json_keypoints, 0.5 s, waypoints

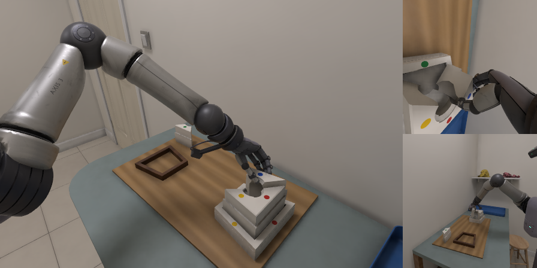R 449 -454 128, -25 -63 -73, 97 -10 -24, 28, tips 13 20 104, 18 61 105, 4 60 105, -10 55 102. Base. Camera -15 -583 531, 73 46 -50, 51 -86 -5
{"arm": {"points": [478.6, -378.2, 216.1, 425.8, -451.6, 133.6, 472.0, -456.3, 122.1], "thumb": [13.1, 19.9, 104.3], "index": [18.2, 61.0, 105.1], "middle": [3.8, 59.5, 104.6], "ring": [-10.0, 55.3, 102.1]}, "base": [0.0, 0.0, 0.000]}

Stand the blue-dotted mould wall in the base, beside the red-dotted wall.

{"arm": {"points": [477.8, -377.3, 201.8, 432.3, -451.8, 117.8, 464.5, -455.1, 109.8], "thumb": [14.5, 36.1, 100.1], "index": [17.5, 50.2, 102.9], "middle": [4.0, 54.8, 102.8], "ring": [-10.6, 54.3, 101.6]}, "base": [0.0, 0.1, 0.000]}
